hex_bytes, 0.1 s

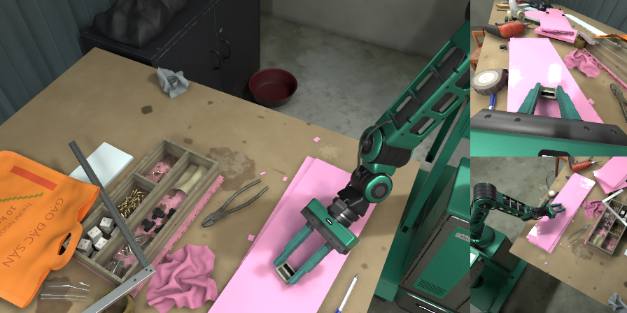R 82 924 410, -68 57 -47, -57 0 82, 43. Camera 1765, -3 78 63, 100 4 0

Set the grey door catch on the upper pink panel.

8087FA7FF8008008005AD
